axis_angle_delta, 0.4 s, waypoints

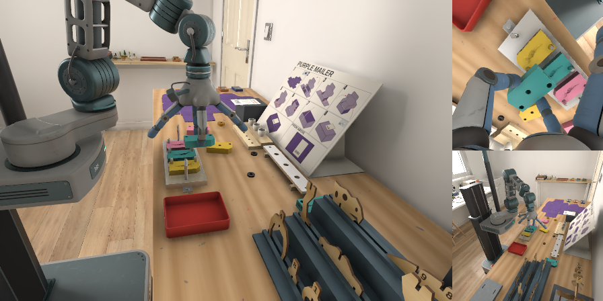R 445 -14 901, 1 -1 -100, 0 100 -1, 43, tips 0 -28 156, 124 0 138, 0 34 160, -126 0 136. Base. Camera 357 -639 1186, 23 86 -46, 97 -23 5

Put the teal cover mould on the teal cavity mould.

position: -4.6 3.7 -2.1; rotation: 0.22 0.45 0.86 1.0; gripper: 2.8; thumb: 0.0 0.9 -0.4; index: 0.2 0.0 -0.2; middle: 0.0 -1.7 -0.5; ring: 0.0 0.0 0.0
base: 0.0 0.0 0.0
